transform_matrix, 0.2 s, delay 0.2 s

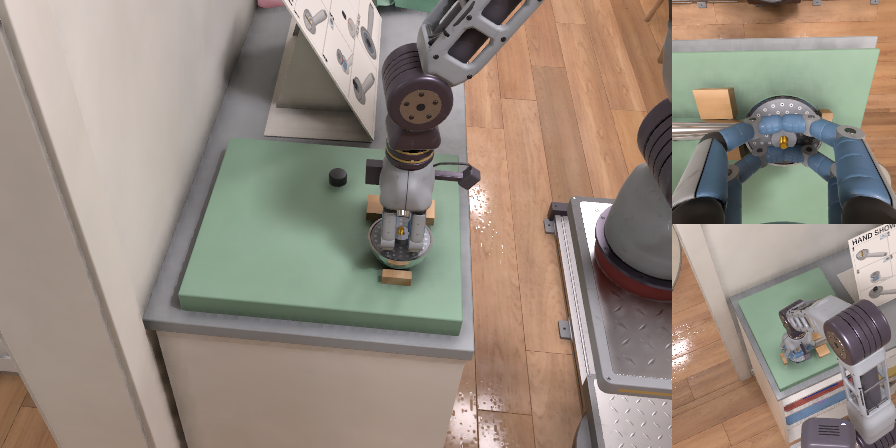R 656 55 66, -1 0 -100, -1 100 0, 0, tips 18 -7 130, 18 4 131, -18 4 131, -18 -4 131. Camera 686 746 785, 6 -70 -71, -99 -10 2
matrix: -1.000 -0.008 -0.008 0.656 -0.008 1.000 -0.001 0.055 0.008 -0.001 -1.000 0.066; gripper: 0.000; thumb: 0.018 -0.007 0.130; index: 0.018 0.004 0.131; middle: -0.018 0.004 0.131; ring: -0.018 -0.004 0.131

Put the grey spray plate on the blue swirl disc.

matrix: -1.000 -0.008 -0.009 0.657 -0.008 1.000 -0.001 0.055 0.009 -0.001 -1.000 0.066; gripper: 0.020; thumb: 0.018 -0.019 0.132; index: 0.018 0.019 0.131; middle: -0.018 0.018 0.131; ring: -0.018 -0.018 0.131
